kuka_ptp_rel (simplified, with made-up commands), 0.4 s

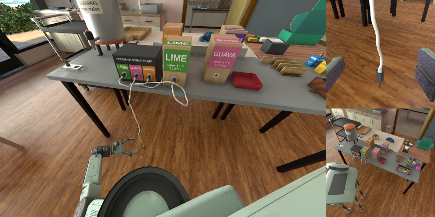R joints -79 44 96 62 -124 -87 -67, 634 60 341, 3 -96 -26, -100 -4 0, 100. Torso joints 409. Base. Camera 231 -26 1138, 64 -22 -74, -32 -95 0

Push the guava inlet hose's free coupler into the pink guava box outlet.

PTP_REL {A1 0.64, A2 -0.36, A3 -0.17, A4 -0.96, A5 0.31, A6 0.17, A7 0.72}
GRIP(59.8)
